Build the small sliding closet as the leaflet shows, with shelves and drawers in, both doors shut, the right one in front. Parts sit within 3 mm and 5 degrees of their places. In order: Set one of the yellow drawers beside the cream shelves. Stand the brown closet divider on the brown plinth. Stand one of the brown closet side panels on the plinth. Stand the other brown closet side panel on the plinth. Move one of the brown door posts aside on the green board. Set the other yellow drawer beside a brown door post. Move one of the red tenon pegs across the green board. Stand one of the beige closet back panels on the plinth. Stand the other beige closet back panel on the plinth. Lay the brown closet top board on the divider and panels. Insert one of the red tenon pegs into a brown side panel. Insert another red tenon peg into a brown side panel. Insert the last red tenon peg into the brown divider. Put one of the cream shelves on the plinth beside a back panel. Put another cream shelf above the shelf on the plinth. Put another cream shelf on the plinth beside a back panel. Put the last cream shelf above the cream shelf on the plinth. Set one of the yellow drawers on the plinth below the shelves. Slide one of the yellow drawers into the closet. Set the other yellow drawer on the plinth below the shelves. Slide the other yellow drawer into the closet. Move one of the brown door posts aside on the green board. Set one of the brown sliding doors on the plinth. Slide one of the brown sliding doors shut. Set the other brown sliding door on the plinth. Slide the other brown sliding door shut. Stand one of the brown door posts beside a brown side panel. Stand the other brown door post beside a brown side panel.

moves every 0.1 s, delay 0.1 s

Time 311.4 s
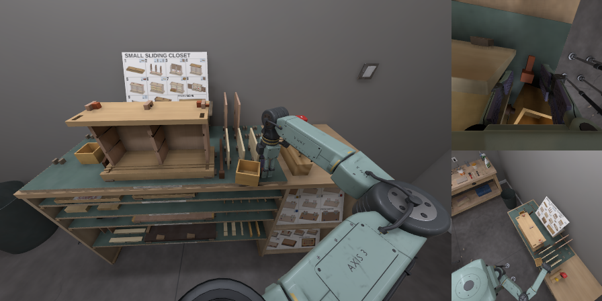C537 R540622372500600500520500402051e575569290

R500500500500500500460
R500500500500500500460
R500500500500500500460
R500500500500500500460
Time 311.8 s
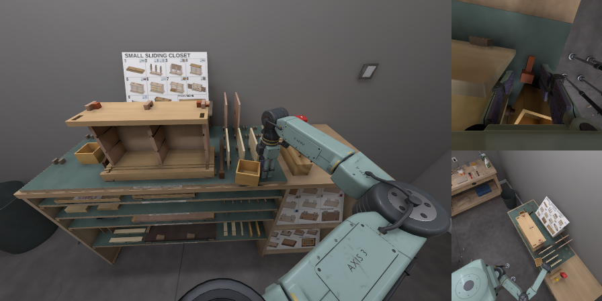C537 R540622372500600500520500402039e575569290

R500500500500500500462
hold
hold
hold
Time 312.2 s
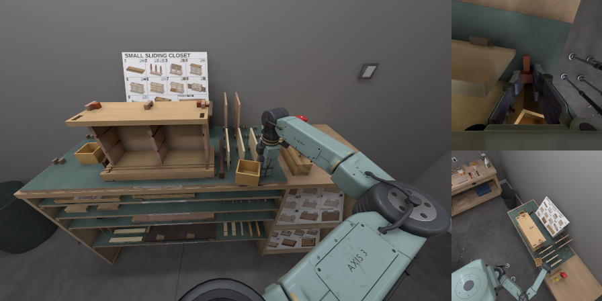C537 R540622372500600500520500402022e575569290

hold
hold
R500495500
R500489500
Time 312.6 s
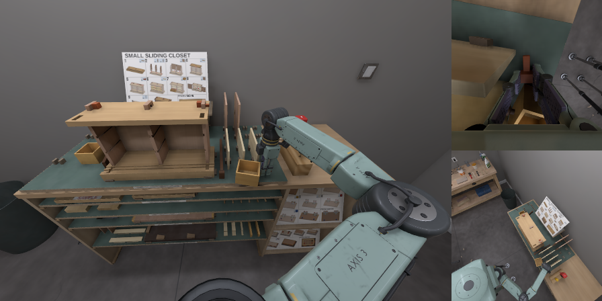C537 R540621372500600500520500402021e575569289

R500479500
R500471500
R500466499
R500464499
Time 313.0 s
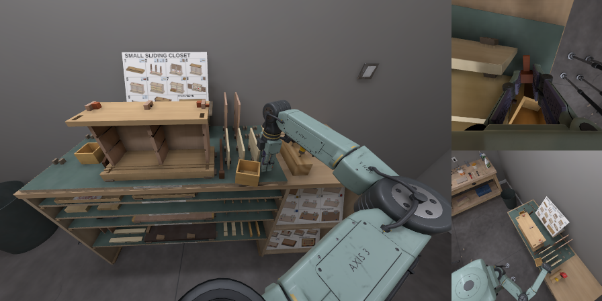C537 R540612372500600500520500402021e573563289

R501468497500498500500e497489499
R503473495500496500500
R506483491501493500500
R508490487501491501500
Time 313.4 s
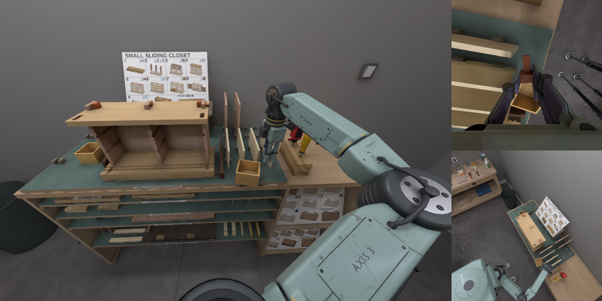C537 R541599370500600501526501403021e573559288

R510499483501488501500
R513506480501485501500e512501475
R515511477501483502500e513499468
R515513475502482502500
